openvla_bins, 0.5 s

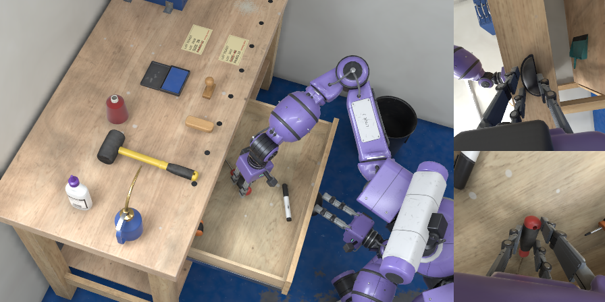R 58 111 1999, -22 49 84, -84 35 -42, 32. L 316 185 1961, -80 -54 28, -5 51 86, 33. Camera 1805, 4 -52 -85

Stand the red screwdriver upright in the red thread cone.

145 123 102 119 166 186 46 128 128 128 128 128 128 0
